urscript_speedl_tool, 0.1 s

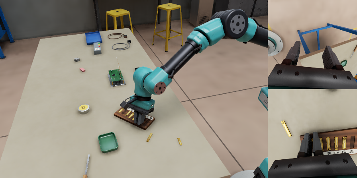R -7 632 679, -17 95 -25, -82 0 57, 8. L 284 514 262, -31 94 -14, -95 -30 9, 59. Camera 668, -3 57 82, 100 5 0

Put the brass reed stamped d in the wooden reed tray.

speedl(in_tool([-0.009, 0.000, 0.009, 0.03, 0.37, 0.01]), a=5) # right
rq_move(255) # right
speedl(in_tool([0.000, 0.000, 0.000, 0.00, 0.00, 0.00]), a=5) # left
rq_move(94) # left
